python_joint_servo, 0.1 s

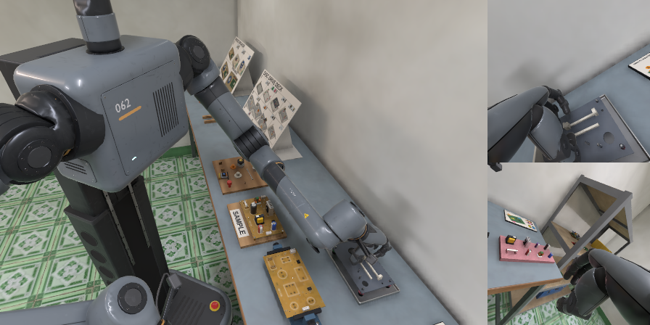R joints -10 91 -46 134 -25 -52 111, 424 -304 141, 29 -7 -96, 95 -14 29, 34, tips 17 22 124, 26 72 125, 6 72 125, -13 40 67. L joints 33 13 -42 67 -7 -84 94, 644 144 50, 3 1 -100, -66 -75 -2, 20, tips 17 -21 108, 26 -71 109, 6 -44 74, -13 -40 66. Torso joints 770. Base. Camera 514 -407 714, -32 74 -60, 92 39 0
right.servo_j([-0.168, 1.591, -0.809, 2.338, -0.431, -0.909, 1.941])
right.gripper.move(0.034)
right.move_thumb(0.017, 0.022, 0.124)
right.move_index(0.026, 0.072, 0.125)
right.move_middle(0.006, 0.072, 0.125)
right.move_ring(-0.013, 0.040, 0.067)
left.servo_j([0.580, 0.220, -0.741, 1.167, -0.119, -1.463, 1.636])
left.gripper.move(0.020)
left.move_thumb(0.017, -0.021, 0.108)
left.move_index(0.026, -0.071, 0.109)
left.move_middle(0.006, -0.044, 0.074)
left.move_ring(-0.013, -0.040, 0.066)
torso.move(0.770)
base.move(0.000, 0.000, 0.000)

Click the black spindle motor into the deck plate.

right.servo_j([-0.170, 1.592, -0.809, 2.341, -0.433, -0.912, 1.942])
right.move_ring(-0.013, 0.041, 0.066)
left.servo_j([0.505, 0.290, -0.724, 1.395, -0.162, -1.533, 1.575])
left.move_thumb(0.017, -0.022, 0.108)
left.move_index(0.026, -0.072, 0.109)
left.move_middle(0.006, -0.044, 0.075)
left.move_ring(-0.013, -0.041, 0.066)
